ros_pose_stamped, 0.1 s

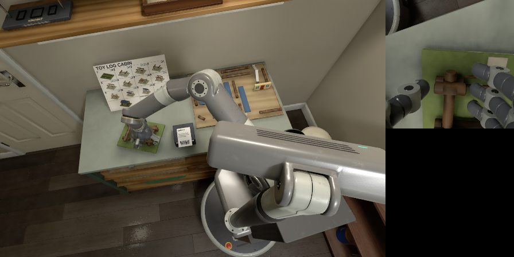R 471 462 62, -1 -1 -100, 47 88 -1, 56, tips 0 -41 176, 30 38 178, 0 39 179, -30 38 178. Base. Camera -70 266 1137, 45 -6 -89, -27 -96 -7
pose: {position: {x: 0.4707, y: 0.4618, z: 0.0622}, orientation: {x: -0.244, y: -0.970, z: 0.004, w: 0.005}}
gripper: {position: 0.0562}
thumb: {thumb_x: 0.0000, thumb_y: -0.0409, thumb_z: 0.1762}
index: {index_x: 0.0303, index_y: 0.0382, index_z: 0.1780}
middle: {middle_x: 0.0000, middle_y: 0.0387, middle_z: 0.1785}
ring: {ring_x: -0.0303, ring_y: 0.0384, ring_z: 0.1780}
base: {forward: 0.0000, left: 0.0000, turn_left: 0.000}

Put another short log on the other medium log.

pose: {position: {x: 0.4704, y: 0.4617, z: 0.0804}, orientation: {x: -0.243, y: -0.970, z: 0.003, w: 0.006}}
gripper: {position: 0.0570}
thumb: {thumb_x: 0.0000, thumb_y: -0.0414, thumb_z: 0.1762}
index: {index_x: 0.0303, index_y: 0.0384, index_z: 0.1779}
middle: {middle_x: 0.0000, middle_y: 0.0383, middle_z: 0.1785}
ring: {ring_x: -0.0303, ring_y: 0.0383, ring_z: 0.1780}
